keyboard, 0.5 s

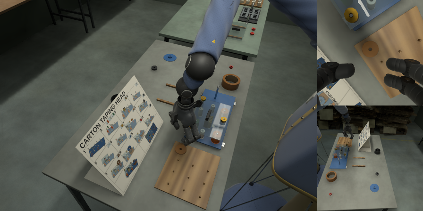R 101 766 562, 1 100 0, 50 -1 -86, 49, tips 0 -37 159, 15 35 161, -15 35 161. Base. Camera 903, 0 73 69, 100 0 0

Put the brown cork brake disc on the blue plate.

> f11 s1 q1 x1
